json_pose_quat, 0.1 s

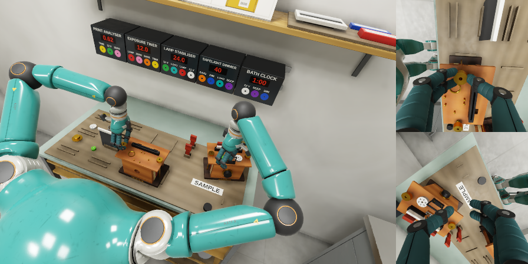R 431 -346 227, 0 -1 -100, -89 47 -1, 29, tips 0 -24 145, 12 22 147, -12 22 146. L 387 82 164, 0 0 -100, 100 0 0, 15, tips 0 16 144, 12 -16 146, -12 -16 146. Base. Camera -101 -327 823, 72 15 -68, 32 -94 13
{"right": {"position": [0.431, -0.346, 0.227], "rotation": [0.001, 0.517, -0.856, 0.006], "gripper": 0.029, "thumb": [0.000, -0.024, 0.145], "index": [0.012, 0.022, 0.147], "middle": [-0.012, 0.022, 0.146]}, "left": {"position": [0.387, 0.082, 0.164], "rotation": [0.000, -0.708, -0.706, 0.003], "gripper": 0.015, "thumb": [0.000, 0.016, 0.144], "index": [0.012, -0.016, 0.146], "middle": [-0.012, -0.016, 0.146]}, "base": [0.000, 0.000, 0.000]}

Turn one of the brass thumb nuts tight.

{"right": {"position": [0.431, -0.347, 0.227], "index": [0.012, 0.022, 0.146], "middle": [-0.012, 0.021, 0.146]}, "left": {"position": [0.388, 0.082, 0.162], "rotation": [0.001, -0.708, -0.706, 0.002], "gripper": 0.000, "thumb": [0.000, 0.006, 0.141], "index": [0.012, -0.007, 0.143], "middle": [-0.012, -0.006, 0.143]}}
